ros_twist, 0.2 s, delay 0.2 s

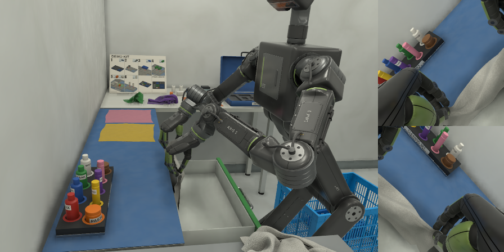R 436 -57 864, -1 0 -100, 97 24 -1, 0, tips 16 43 122, 21 56 125, 4 57 124, -13 53 122, -27 56 109. L 438 128 863, 1 0 -100, -97 24 0, 0, tips 16 -40 123, 21 -53 125, 4 -52 125, -13 -48 122, -28 -50 109. Base. Camera 577 1028 1321, -18 -93 -32, -98 17 5

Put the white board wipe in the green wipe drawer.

right_twist: {linear: {x: -0.046, y: 0.000, z: -0.043}, angular: {x: 0.00, y: 0.00, z: 0.00}}
right_gripper: {position: 0.000}
right_thumb: {thumb_x: 0.000, thumb_y: 0.000, thumb_z: 0.000}
right_index: {index_x: 0.000, index_y: 0.000, index_z: 0.000}
right_middle: {middle_x: 0.000, middle_y: 0.000, middle_z: 0.000}
right_ring: {ring_x: 0.000, ring_y: 0.000, ring_z: 0.000}
right_little: {little_x: 0.000, little_y: 0.000, little_z: 0.000}
left_twist: {linear: {x: -0.043, y: -0.003, z: -0.047}, angular: {x: 0.00, y: 0.00, z: 0.00}}
left_gripper: {position: 0.000}
left_thumb: {thumb_x: 0.000, thumb_y: 0.000, thumb_z: 0.000}
left_index: {index_x: 0.000, index_y: 0.000, index_z: 0.000}
left_middle: {middle_x: 0.000, middle_y: 0.000, middle_z: 0.000}
left_ring: {ring_x: 0.000, ring_y: 0.000, ring_z: 0.000}
left_little: {little_x: 0.000, little_y: 0.000, little_z: 0.000}
cmd_vel: {linear: {x: 0.000, y: 0.000}, angular: {z: 0.00}}
